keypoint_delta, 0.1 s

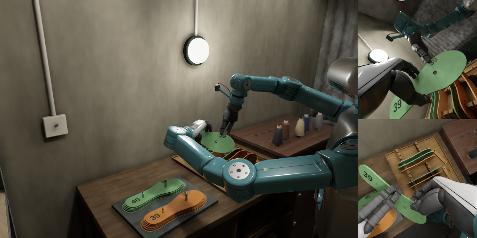R 185 375 991, -46 72 -52, 32 68 66, 0, tips 15 39 124, 25 53 126, 6 52 125. L 112 398 993, 35 71 61, -43 70 -57, 60, tips 15 -9 125, 23 -86 125, 6 -82 125. Base. Camera 614, 0 30 95, 100 0 0

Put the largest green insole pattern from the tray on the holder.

R500499500500500500500500500t500508497i498496498m500497498 L500498500506490508494510492t501483499i499509500m500508499 B500500500
